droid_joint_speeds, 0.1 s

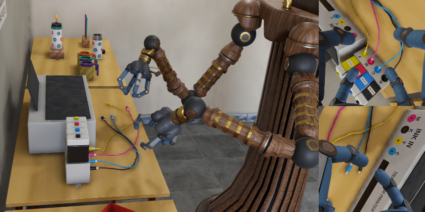R joints 21 25 -16 124 32 -115 30, 686 -207 163, 46 34 -82, 88 -29 38, 23, tips 0 -22 162, 145 0 158, 0 21 162, -146 0 158. L joints 68 65 -84 112 85 -60 13, 713 194 164, 37 -63 -68, -78 19 -60, 98, tips 0 64 179, 53 0 179, 0 -54 179, -53 0 179. Torso joints 341. Base. Camera 1213 1594 959, -33 -85 -41, -94 32 9

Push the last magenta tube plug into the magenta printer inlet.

[0.71, 0.20, -0.77, -0.10, 0.34, 0.02, 0.15, 0.87, 0.000, 0.000, 0.000, 0.000, 0.000, 0.000, 0.000, 0.000, 0.000, 0.000, 0.000, 0.000, -0.02, -0.07, -0.06, 0.12, -0.17, 0.09, 0.20, 0.59, 0.000, -0.051, 0.000, 0.032, 0.000, 0.000, 0.000, -0.022, 0.000, -0.034, 0.000, 0.000, -0.001, 0.000, 0.000, 0.00]
